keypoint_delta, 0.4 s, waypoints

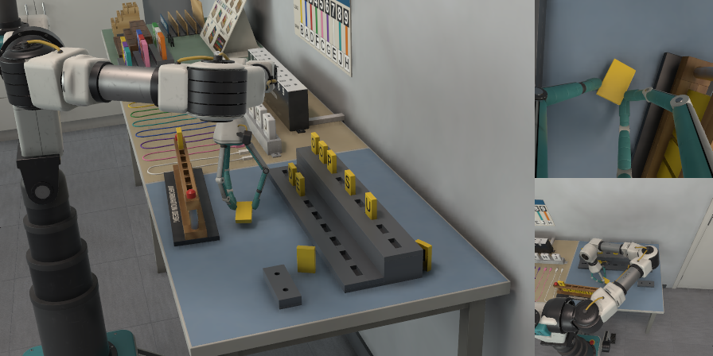R -118 770 1543, -2 99 -17, -100 -1 8, 22, tips 0 -41 200, 5 4 199, -5 4 199. Base. Camera 813, -3 42 91, 100 6 0

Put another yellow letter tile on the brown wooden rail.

R498502411485475659514475650t500510499i493495497m506492497 B500500500
